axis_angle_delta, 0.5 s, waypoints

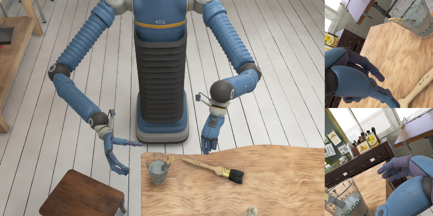R 957 -114 975, 37 90 -23, 93 -35 13, 116, tips 15 -27 139, 23 111 142, 6 111 142, -11 112 137. L 941 192 1019, 12 12 -99, -89 46 -5, 27, tips 16 -10 144, 15 -70 142, 6 -35 80, -9 -31 70. Camera 1579 8 2014, -65 0 -76, 1 100 -1

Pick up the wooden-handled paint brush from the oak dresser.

right position: 0.9 2.2 -1.9; rotation: 0.54 -0.49 0.68 1.5
left position: 1.8 0.6 -8.7; rotation: 0.84 0.11 -0.52 8.4; gripper: 2.4; thumb: -0.1 -0.2 0.0; index: 0.0 0.0 0.0; middle: 0.0 0.1 0.0; ring: 0.0 0.0 0.0
